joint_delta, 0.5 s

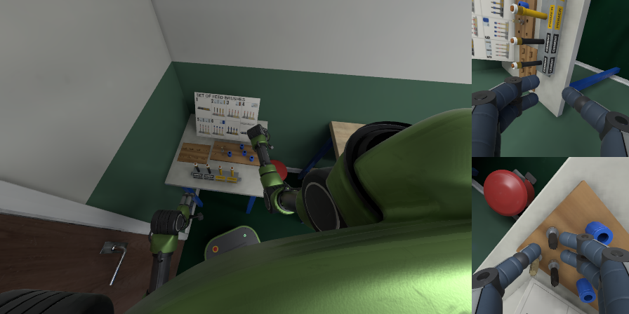R joints 12 10 82 -35 -74 -115, 542 -381 71, 0 1 -100, -31 95 1, 21, tips 0 -20 146, 12 19 147, -12 19 147. L joints -25 -31 137 0 -98 -1, 350 92 194, 67 -33 -66, -60 29 -75, 26, tips 0 22 145, 12 -21 147, -12 -21 147. Torso joints 785. Base. Head -22 60. Camera 94 -26 924, 46 -19 -87, -38 -92 0

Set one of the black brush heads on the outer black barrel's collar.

R500503425485558544501t500500500i500500500m500501500 L500500500500500500501t500500500i500500500m500500500 B500500500 E501499
